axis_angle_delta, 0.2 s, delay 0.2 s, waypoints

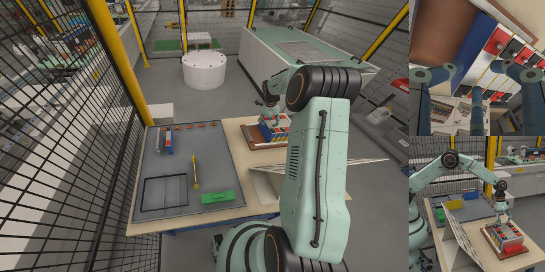R 567 -264 127, 0 -30 -95, 1 -95 30, 45, tips 0 -30 147, 26 15 147, -26 16 147. Base. Camera 44 199 705, 63 -9 -77, -14 -99 0

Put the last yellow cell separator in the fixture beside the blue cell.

position: -0.7 2.1 2.0; rotation: 0.88 0.46 -0.09 0.4; gripper: 2.1; thumb: 0.0 1.4 -0.4; index: -1.7 -0.9 -0.6; middle: 1.8 -1.0 -0.7
base: -0.1 0.0 0.0
